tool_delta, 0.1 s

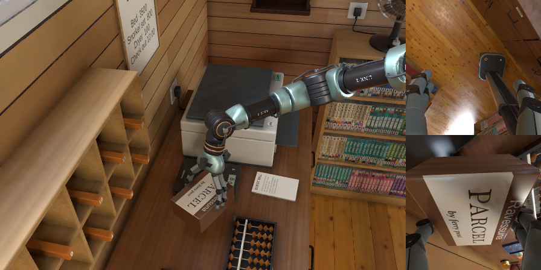R -27 902 787, -22 93 -29, 75 -2 -66, 114, tips 0 -67 146, 12 65 147, -12 64 147. L 585 563 143, 0 100 0, -53 0 85, 126, tips 0 75 145, 12 -74 147, -12 -74 147. Camera 1026, -2 65 76, 100 3 0

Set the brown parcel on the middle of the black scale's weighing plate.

R511484493507500516485t500533503i500474503m500471502 L500499500500500500500
